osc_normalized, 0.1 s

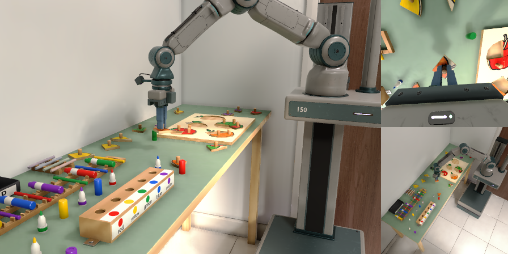R 450 -489 83, 1 -1 -100, -100 -3 -1, 11. Base. Camera 1512 69 369, -89 -38 -24, -39 92 1

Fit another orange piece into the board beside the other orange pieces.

[-0.119, 0.060, 0.005, 0.007, 0.013, 0.201, 1.00, 0.000, 0.000, 0.000]
